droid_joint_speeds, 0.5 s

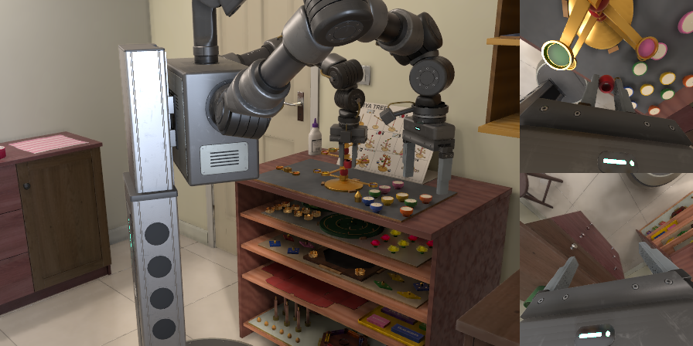R joints -12 127 11 118 -67 30 132, 381 -495 270, 0 0 -100, 0 100 0, 110. L joints 107 17 -114 99 -69 12 43, 529 142 121, 1 1 -100, 78 -62 0, 27. Torso joints 631. Base. Camera -263 -1435 619, 29 91 -29, 95 -30 -2

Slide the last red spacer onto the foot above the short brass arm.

[0.00, 0.00, 0.00, 0.00, 0.00, 0.00, 0.00, 0.00, 0.37, 0.20, -0.16, -0.14, -0.06, 0.38, 0.11, 0.81, -0.001, 0.000, 0.000, 0.000]
